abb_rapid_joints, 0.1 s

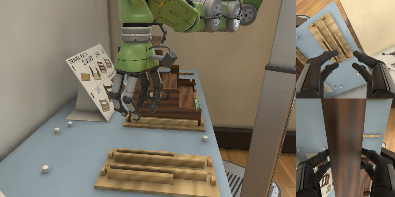R joints -22 18 68 27 121 146 -68, 566 -4 272, 1 0 -100, -86 -51 -1, 71, tips 18 -44 146, 18 43 146, -18 43 146, -18 -44 146. L joints 91 24 57 26 127 139 -54, 76 742 244, 0 0 -100, 1 100 0, 36, tips 18 26 146, 18 -26 147, -18 -26 147, -18 26 147. Torso joints 752. Base. Camera -222 1093 458, 56 -73 -38, -79 -61 0
T_ROB_R: MoveAbsJ [-21.6,18.0,67.8,26.6,121.4,146.0,-67.6], vmax, fine, tool0;
T_ROB_R: g_MoveTo 71.3;
T_ROB_R: Set_thumb [18.4,-44.2,146.2];
T_ROB_R: Set_index [18.4,43.1,146.4];
T_ROB_R: Set_middle [-18.4,43.0,146.5];
T_ROB_R: Set_ring [-18.4,-44.3,146.5];
T_ROB_L: MoveAbsJ [90.6,24.4,57.5,26.3,126.9,138.7,-54.2], vmax, fine, tool0;
T_ROB_L: g_MoveTo 35.8;
T_ROB_L: Set_thumb [18.2,25.7,146.3];
T_ROB_L: Set_index [18.4,-26.0,146.6];
T_ROB_L: Set_middle [-18.4,-25.5,146.6];
T_ROB_L: Set_ring [-18.4,25.8,146.6];
Set_torso [751.6];
Set_base [0.0,0.0,0.0];

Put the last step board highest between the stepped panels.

T_ROB_R: MoveAbsJ [-27.6,16.6,68.7,27.8,119.8,148.2,-63.4], vmax, fine, tool0;
T_ROB_R: g_MoveTo 56.2;
T_ROB_R: Set_thumb [18.4,-16.1,141.2];
T_ROB_R: Set_index [18.4,2.1,135.3];
T_ROB_R: Set_middle [-18.4,2.0,135.4];
T_ROB_R: Set_ring [-18.4,-2.3,135.5];
T_ROB_L: MoveAbsJ [90.6,24.3,57.6,26.4,126.9,138.8,-54.2], vmax, fine, tool0;
T_ROB_L: Set_thumb [18.2,25.1,146.4];
T_ROB_L: Set_index [18.4,-25.5,146.4];
T_ROB_L: Set_middle [-18.4,-25.2,146.2];
T_ROB_L: Set_ring [-18.4,25.7,146.6];
Set_base [-0.1,0.0,0.0];
